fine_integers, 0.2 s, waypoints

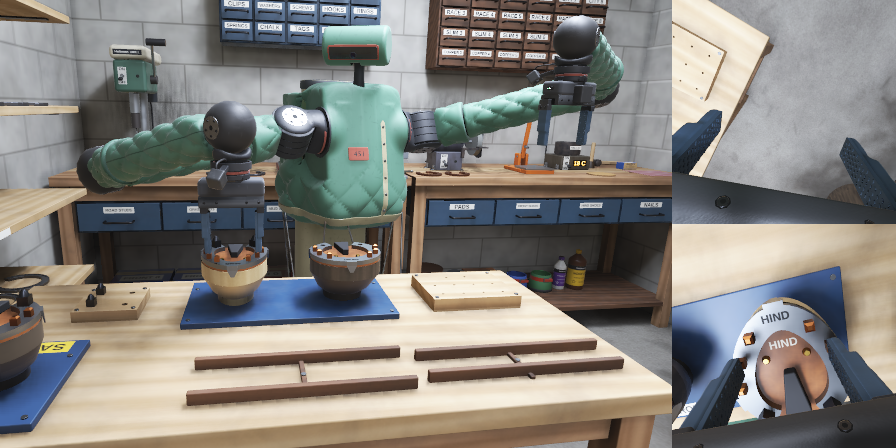R 655 -563 952, 0 0 -100, -28 -96 0, 77. L 734 147 1140, 0 0 -100, 0 100 0, 110. Base. Camera 1479 -758 1198, -87 42 -24, 43 90 2
65529,-56266,95182,-31097,4424,-40,7728,73443,14736,114028,3,-31397,-38,11000,0,0,0

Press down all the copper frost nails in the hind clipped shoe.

65980,-56481,95682,-31062,4476,-41,4625,73531,14711,114111,2,-31408,-25,11000,12,-1,8
